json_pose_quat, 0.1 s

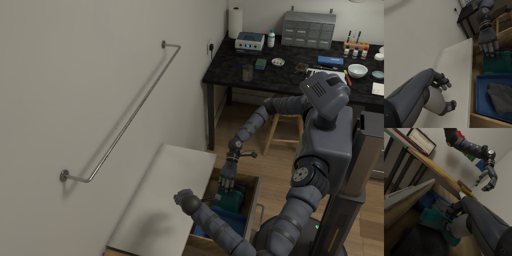R 395 68 105, -1 44 -90, -4 90 44, 4, tips 16 42 122, 21 61 125, 4 62 125, -13 57 121, -27 58 109. L 506 312 258, 5 -7 -100, -58 81 -8, 35, tips 15 -22 125, 21 -71 126, 4 -72 125, -13 -72 122, -28 -74 110. Base. Camera 159 1063 1458, 28 -68 -68, -94 -33 -6
{"right": {"position": [0.395, 0.068, 0.105], "rotation": [0.002, 0.023, -0.974, -0.224], "gripper": 0.004, "thumb": [0.016, 0.042, 0.122], "index": [0.021, 0.061, 0.125], "middle": [0.004, 0.062, 0.125], "ring": [-0.013, 0.057, 0.121], "little": [-0.027, 0.058, 0.109]}, "left": {"position": [0.506, 0.312, 0.258], "rotation": [0.015, -0.307, 0.951, -0.040], "gripper": 0.035, "thumb": [0.015, -0.022, 0.125], "index": [0.021, -0.071, 0.126], "middle": [0.004, -0.072, 0.125], "ring": [-0.013, -0.072, 0.122], "little": [-0.028, -0.074, 0.110]}, "base": [0.000, 0.000, 0.000]}

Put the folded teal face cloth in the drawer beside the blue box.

{"right": {"position": [0.396, 0.059, 0.105], "rotation": [0.005, 0.027, -0.979, -0.203], "gripper": 0.000, "thumb": [0.017, 0.056, 0.116], "index": [0.020, 0.051, 0.121], "middle": [0.004, 0.057, 0.122]}, "left": {"position": [0.507, 0.312, 0.257]}}
